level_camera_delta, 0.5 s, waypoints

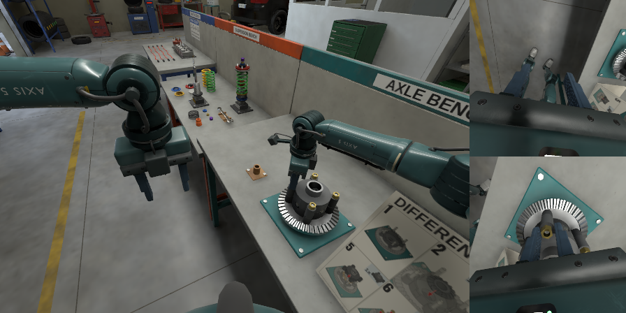R 184 478 448, 0 100 0, 31 0 95, 24. L -132 309 272, 0 100 0, 93 0 36, 58. Base. Camera 619, 0 64 77, 100 0 0

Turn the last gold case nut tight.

R500498500501402499500 L500500500500500500501 B501500500
